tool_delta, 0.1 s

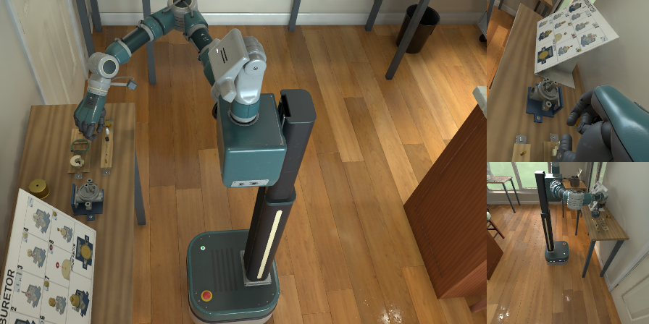R -350 1179 927, -4 99 -15, -30 -16 -94, 5, tips 17 33 106, 18 61 108, 6 43 74, -10 40 66, -21 39 60. Base. Camera 2193, 8 81 59, 100 -9 0

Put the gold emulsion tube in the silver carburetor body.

R501497520500500500501t500499500i499500500m499500500r500500500l500500500 B500500500
